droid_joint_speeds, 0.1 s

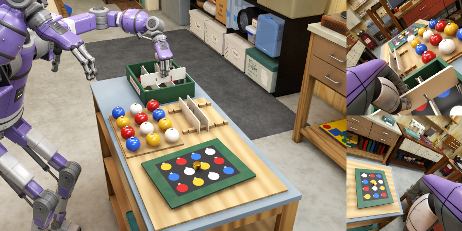R joints 137 54 -50 100 -100 113 -141, 489 -271 408, 0 0 -100, 100 0 0, 96, tips 15 -12 123, 21 106 124, 4 106 125, -13 107 122. L joints 109 78 -78 89 118 -59 -48, 525 363 107, 5 -8 -100, -64 77 -9, 0, tips 14 -40 125, 24 -54 126, 6 -55 125, -10 -43 56. Torso joints 347. Base. Camera 1016 -1058 825, -26 81 -53, 96 29 -2

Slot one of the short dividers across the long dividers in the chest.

[0.00, 0.00, 0.00, 0.00, 0.00, 0.00, 0.00, 0.00, 0.000, 0.000, 0.000, 0.000, 0.000, 0.000, 0.000, 0.000, 0.000, 0.000, 0.000, 0.000, -0.02, 0.00, 0.00, 0.00, 0.00, 0.02, -0.01, 1.00, 0.000, 0.000, 0.000, 0.000, 0.000, 0.000, 0.000, 0.000, 0.000, 0.000, 0.000, 0.000, 0.000, 0.000, 0.000, 0.00]
